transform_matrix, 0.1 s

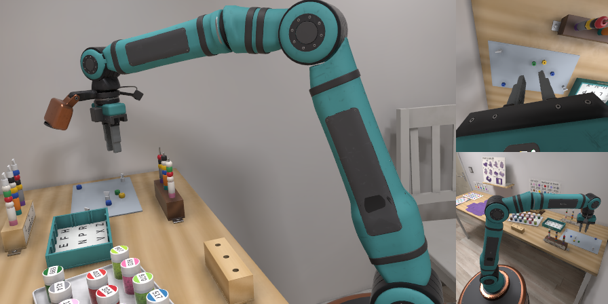R 409 -661 138, -1 0 -100, -6 100 1, 27. Base. Camera 796 363 379, -58 -77 -25, -79 62 -6
matrix: -0.998 -0.063 -0.005 0.409 -0.063 0.998 0.005 -0.661 0.005 0.005 -1.000 0.138; gripper: 0.027
base: 0.000 0.000 0.000

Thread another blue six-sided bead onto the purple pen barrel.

matrix: -0.978 -0.208 0.003 0.436 -0.208 0.978 -0.003 -0.708 -0.002 -0.004 -1.000 0.105
